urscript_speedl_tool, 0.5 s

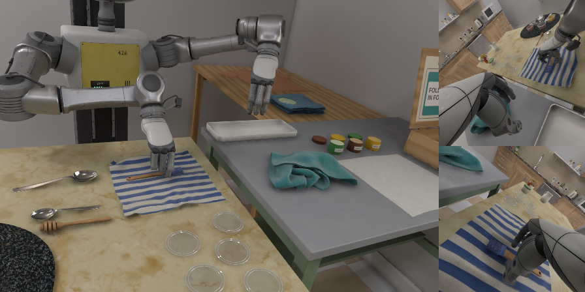R -97 475 779, 0 100 0, 43 0 -90, 18, tips 16 27 122, 18 75 124, 7 47 80, -11 43 71. L 141 305 931, 1 100 8, 11 -8 99, 48, tips 13 -19 134, 25 -82 135, 7 -83 135, -11 -83 132. Base. Camera 1245, 6 44 90, 99 -13 0

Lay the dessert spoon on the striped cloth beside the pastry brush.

speedl(in_tool([-0.011, -0.001, -0.073, 0.00, 0.00, 0.00]), a=5) # right
rq_move(210) # right
set_thumb([0.000, 0.000, 0.000]) # right
set_index([0.000, 0.000, 0.000]) # right
set_middle([0.000, 0.000, 0.000]) # right
set_ring([0.000, 0.000, 0.000]) # right
speedl(in_tool([0.000, 0.000, 0.000, 0.00, 0.00, 0.00]), a=5) # left
rq_move(137) # left
set_thumb([0.000, 0.000, 0.000]) # left
set_index([0.000, 0.000, 0.000]) # left
set_middle([0.000, 0.000, 0.000]) # left
set_ring([0.000, 0.000, 0.000]) # left
set_base([0.000, 0.000, 0.000])
